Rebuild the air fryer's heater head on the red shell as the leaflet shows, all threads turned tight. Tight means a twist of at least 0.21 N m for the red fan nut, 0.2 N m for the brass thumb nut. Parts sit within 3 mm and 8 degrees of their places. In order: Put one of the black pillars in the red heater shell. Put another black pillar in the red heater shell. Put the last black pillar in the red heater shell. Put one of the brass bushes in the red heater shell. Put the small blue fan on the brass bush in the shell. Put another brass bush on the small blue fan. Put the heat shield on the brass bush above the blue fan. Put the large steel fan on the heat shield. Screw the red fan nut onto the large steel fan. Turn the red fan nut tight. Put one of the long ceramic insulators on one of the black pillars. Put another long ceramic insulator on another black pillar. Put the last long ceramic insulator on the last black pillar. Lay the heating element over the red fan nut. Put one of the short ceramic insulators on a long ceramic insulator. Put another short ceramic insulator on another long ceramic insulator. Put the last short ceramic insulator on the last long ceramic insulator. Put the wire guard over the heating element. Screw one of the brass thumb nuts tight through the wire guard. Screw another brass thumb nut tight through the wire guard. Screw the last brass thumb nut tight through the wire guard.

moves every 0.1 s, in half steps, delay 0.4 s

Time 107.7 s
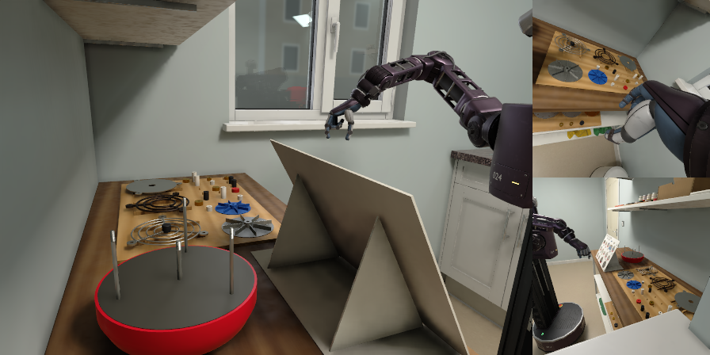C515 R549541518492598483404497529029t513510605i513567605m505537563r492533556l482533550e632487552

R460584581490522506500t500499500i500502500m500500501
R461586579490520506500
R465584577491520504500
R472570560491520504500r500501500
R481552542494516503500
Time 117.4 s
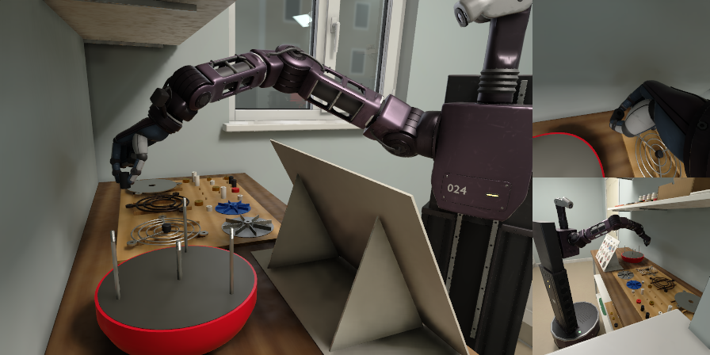C515 R438543389491593464403500525005t513526604i513551605m506538553r491535547l482535543e511492450

hold
hold
hold
hold
hold
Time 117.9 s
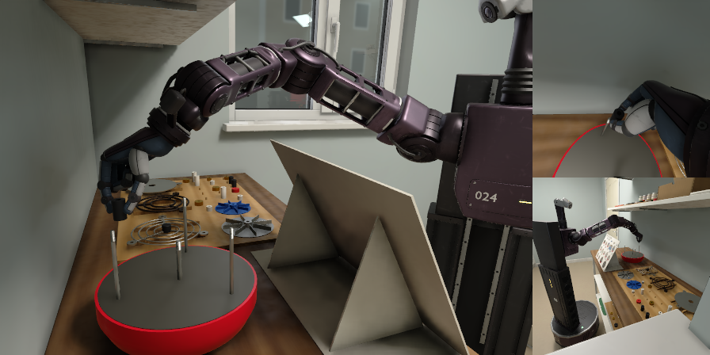C515 R448543364495593463401500514005t513526604i513551605m506538553r491535547l482535543e513492432

hold
hold
R500504492t500511497r500501500
R496510482
R496514480
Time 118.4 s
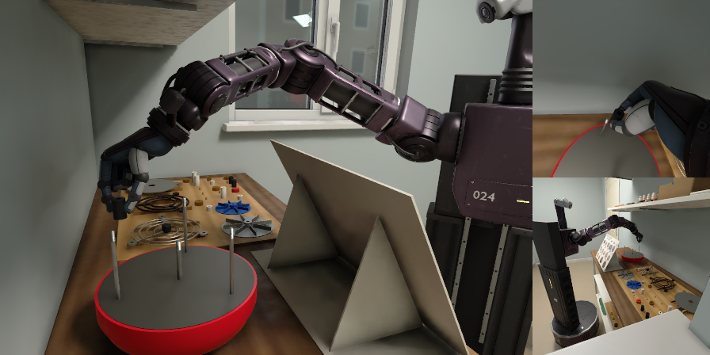C515 R448543364495593463401500514005t513526604i513551605m506538553r491535547l482535543e513492432

R496514486
R496512496
R496512502
R500516502
R504524502
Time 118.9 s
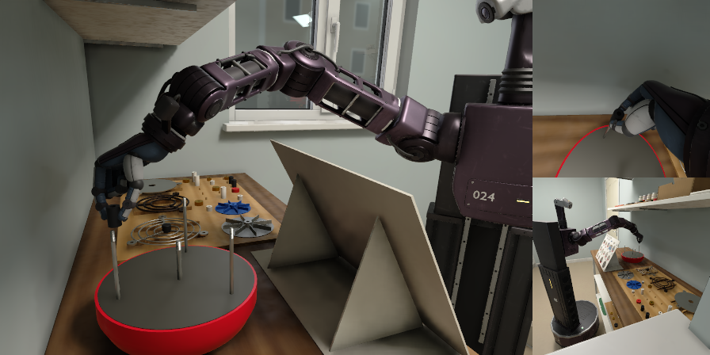C515 R447546361495593463401500514006t513526604i513550605m506538553r491536547l482535543e513494428

R506542500
R504562500
R502574500
R502576502
R504572502
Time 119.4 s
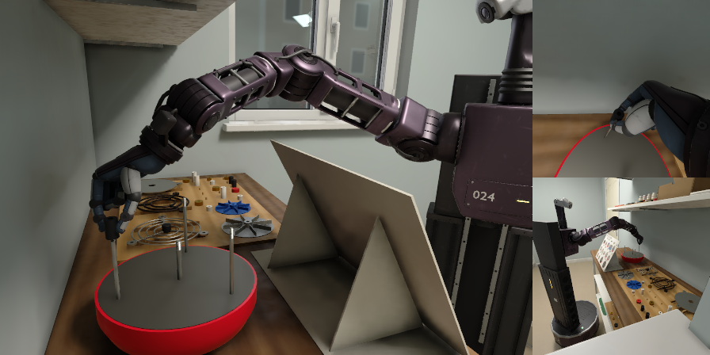C515 R446551361495593463401500514006t513526604i513550605m506538553r491536547l482535543e512496428

R504568502
R504550500
R502530500
R502512500
hold
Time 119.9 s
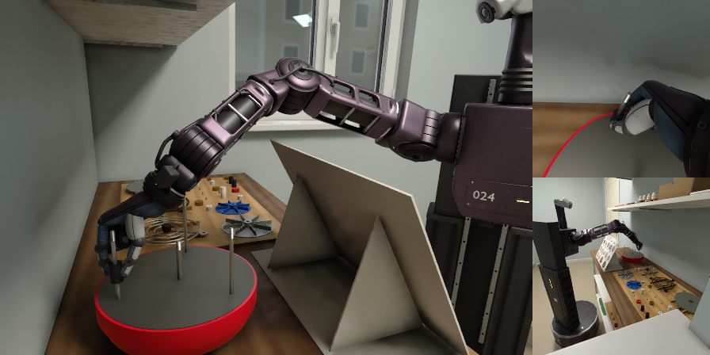C515 R446570361495593463401500514006t513526604i513550605m506538553r491536547l482535543e510503424

R504500502
hold
hold
Rt500506498i501494498
R502498500t499500500i500499500
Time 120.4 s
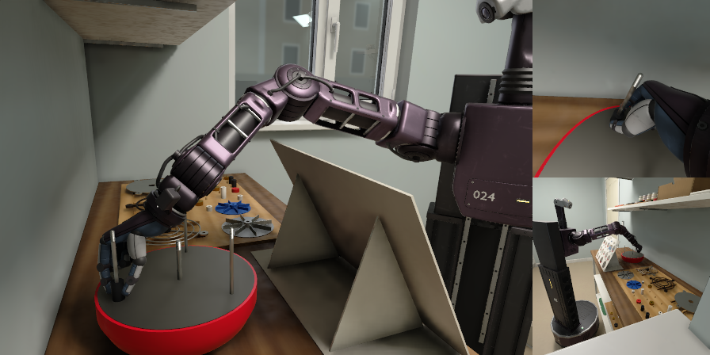C515 R446574361495593463401500514006t513526604i513550605m506538553r491536547l482535543e510505423

Rt500498500i500502500
R502494502t500496500i500504500
R504484506t500490500i500512500m500500502r500500501l500500501
R504470512500502500500t500487500i500515500m500499505r500499504l500498504
R503452530500510500500t500491500i500511500r500499503l500499503
R501440552500516500500t500496500m500500505r500499505l501498503
R500436580500522500500m500500505r500499504l501499504
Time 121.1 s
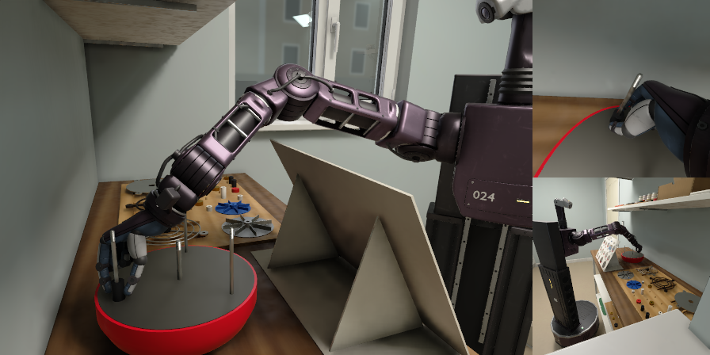C515 R446573361495593463401500514014t513521605i513556605m506538553r491536547l482535543e510504424

R498442602500524500500m500499504r500499504
R496450614500526500500r500500502e508476594
R498458618500524500500r500500501
R500464618502524500500
R502468618502526500500
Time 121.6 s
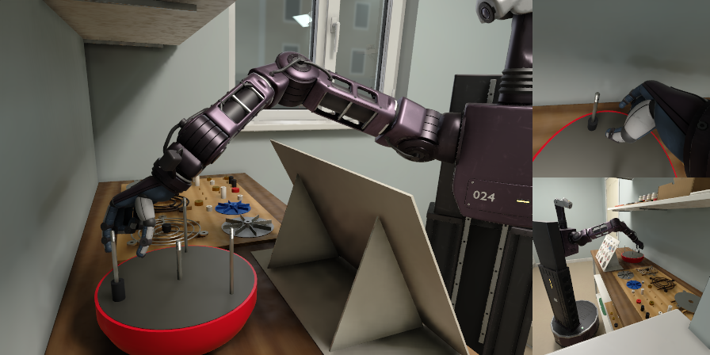C515 R445560376490593464404500527027t513512605i513567605m506537561r492534554l482532549e510497438

R504472620502528500500e522504588
R507476622500528500500m500500501e530496581
R507480624500526500500e535486571
R509482624502526500500e541476563
R511486624502526500500e543470553
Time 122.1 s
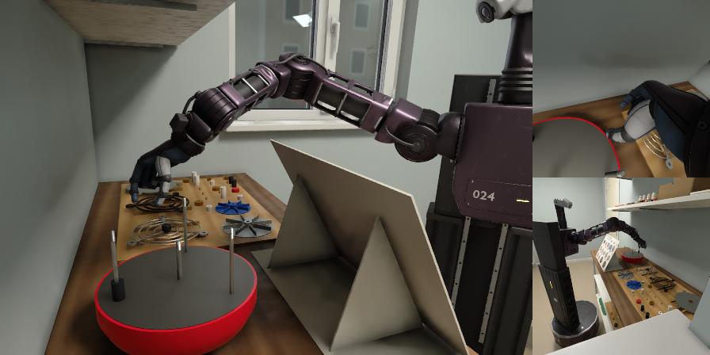C515 R445551405482593467412500547027t513512605i513567605m506536562r492534555l482532550e514496461

R511490624502526500500e545468547
R511494624502526500500
R513496624502526500500
R517500624502524500500
R517504624502524500500
